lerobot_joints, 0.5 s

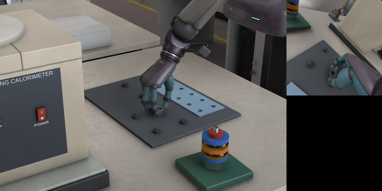R joints -48 72 -43 122 -31 -50 59, 468 75 31, -1 -1 -100, 97 25 -1, 28, tips 14 24 124, 24 66 126, 6 67 125, -10 40 62, -21 39 55. Torso joints 728. Base. Camera 1063 1105 631, -42 -80 -43, -88 47 -1
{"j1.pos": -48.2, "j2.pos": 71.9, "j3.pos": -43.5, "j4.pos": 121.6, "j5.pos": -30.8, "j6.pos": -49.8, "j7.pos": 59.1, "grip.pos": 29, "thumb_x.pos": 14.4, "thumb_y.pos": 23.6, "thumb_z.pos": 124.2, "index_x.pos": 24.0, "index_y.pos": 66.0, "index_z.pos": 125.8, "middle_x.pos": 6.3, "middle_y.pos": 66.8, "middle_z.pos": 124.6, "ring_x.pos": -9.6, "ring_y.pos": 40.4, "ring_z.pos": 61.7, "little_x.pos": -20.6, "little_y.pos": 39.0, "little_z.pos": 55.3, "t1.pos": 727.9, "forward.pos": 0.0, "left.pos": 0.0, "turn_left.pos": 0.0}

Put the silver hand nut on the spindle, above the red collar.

{"j1.pos": -48.7, "j2.pos": 66.8, "j3.pos": -45.1, "j4.pos": 123.9, "j5.pos": -34.3, "j6.pos": -48.3, "j7.pos": 59.6, "grip.pos": 13, "thumb_x.pos": 15.5, "thumb_y.pos": 34.7, "thumb_z.pos": 122.2, "index_x.pos": 23.0, "index_y.pos": 59.2, "index_z.pos": 123.8, "middle_x.pos": 6.3, "middle_y.pos": 63.9, "middle_z.pos": 123.7, "ring_x.pos": -9.5, "ring_y.pos": 41.4, "ring_z.pos": 57.3, "little_x.pos": -20.6, "little_y.pos": 39.5, "little_z.pos": 52.1, "t1.pos": 727.9, "forward.pos": -0.1, "left.pos": -0.2, "turn_left.pos": 0.0}
